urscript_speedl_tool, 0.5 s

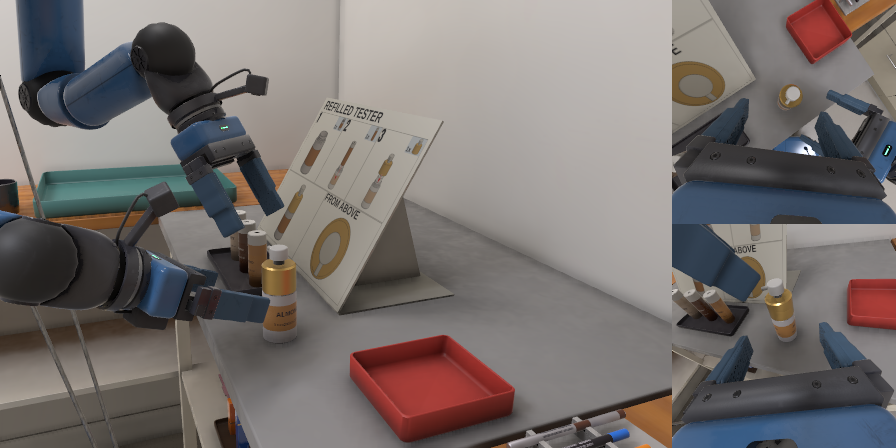R -119 271 615, 65 41 63, 70 0 -72, 94. L -102 195 694, 49 85 -19, -37 0 -93, 94. Base. Camera 351, 0 29 96, 100 -2 0

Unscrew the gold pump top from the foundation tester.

speedl(in_tool([-0.027, -0.001, 0.089, 0.00, 0.23, 0.00]), a=5) # right
rq_move(64) # right
speedl(in_tool([0.014, 0.010, 0.044, 0.00, -0.44, -0.02]), a=5) # left
rq_move(33) # left
set_base([0.000, 0.000, 0.000])
